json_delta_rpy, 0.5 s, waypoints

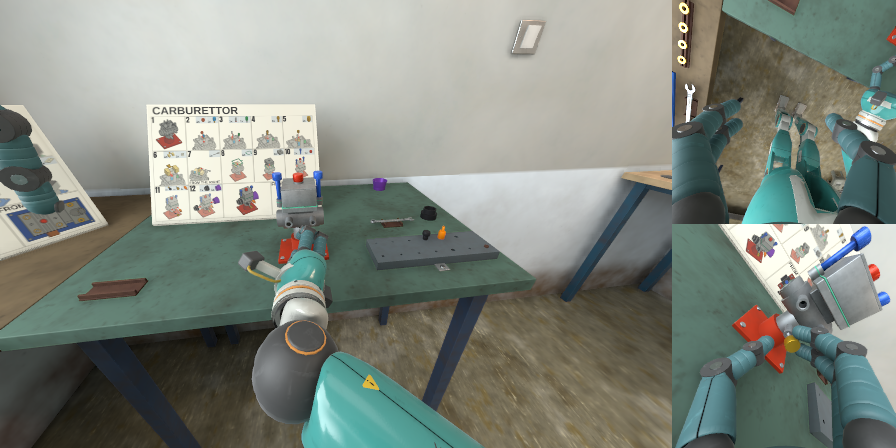R 541 -1 51, 99 -1 -16, 12 -55 83, 21, tips 0 -20 146, 12 17 146, -12 19 146. L 370 239 221, 1 -1 -100, 35 -94 1, 95, tips 0 56 146, 12 -55 147, -12 -56 147. Base. Head -9 29. Camera 198 -14 284, 87 -13 -48, -15 -99 0

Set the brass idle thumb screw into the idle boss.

{"right": {"position": {"x": 0.1, "y": -0.1, "z": 0.3}, "rotation": {"roll": -23.3, "pitch": 2.9, "yaw": 4.0}, "grip": 0.18, "thumb": {"thumb_x": 0.0, "thumb_y": -0.9, "thumb_z": -0.1}, "index": {"index_x": 0.0, "index_y": 2.6, "index_z": 0.7}, "middle": {"middle_x": 0.0, "middle_y": 0.4, "middle_z": 0.1}}, "left": {"position": {"x": 0.0, "y": 0.0, "z": -0.1}, "thumb": {"thumb_x": 0.0, "thumb_y": 0.1, "thumb_z": 0.0}, "index": {"index_x": 0.0, "index_y": 0.2, "index_z": 0.1}, "middle": {"middle_x": 0.0, "middle_y": -0.3, "middle_z": -0.1}}, "head": {"pan": 0.1, "tilt": -0.1}}
